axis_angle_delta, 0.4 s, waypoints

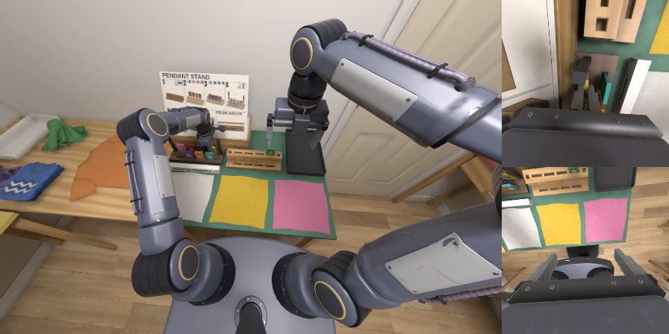R 370 -74 421, 0 0 -100, 0 -100 0, 110. L 632 277 76, 8 0 -100, -100 0 -8, 7. Base. Head 5 55. Camera 45 7 758, 57 5 -82, 9 -100 0

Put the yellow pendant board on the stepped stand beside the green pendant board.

left position: 0.0 0.0 2.7; rotation: 0.16 -0.98 0.08 0.1; gripper: 0.5
base: 0.0 0.0 0.0
head: 0.0 -0.1
